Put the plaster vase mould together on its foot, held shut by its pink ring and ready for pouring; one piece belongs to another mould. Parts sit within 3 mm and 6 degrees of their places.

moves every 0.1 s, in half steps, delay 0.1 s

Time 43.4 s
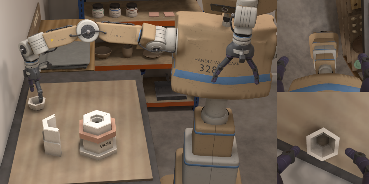C533 R391759644500600500555500417084t500449646i500550647e453683648 L589693572500600500400500507126t500575646i500426647e634635620

R504538502
R504534502
R504520502
hold
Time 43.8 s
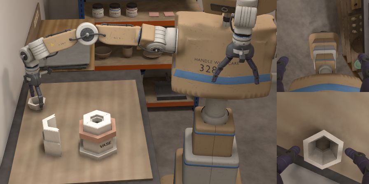C533 R391767644500600500555500417084t500449646i500550647e452687649 L589693572500600500400500507126t500575646i500426647e634635620

hold
hold
hold
Rt500506500i500494500
Rt500513500i500488500
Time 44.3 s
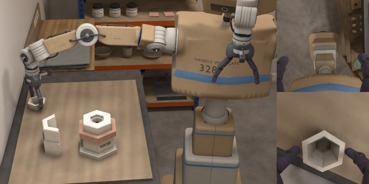C533 R391768644500600500555500417084t500449646i500550647e452687649 L589693572500600500400500507126t500575646i500426647e634635620

Rt500512500i500488500
Rt500508500i500495500
Rt500493500
Rt500499500i500490499
Rt500506499i500480497
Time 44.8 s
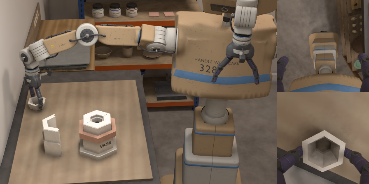C533 R391768644500600500555500417067t500458646i500542647e452687649 L589693572500600500400500507126t500575646i500426647e634635620

Rt500516498i500473495
R507496503t500516498i500477495
Rt500518498i500475495
hold
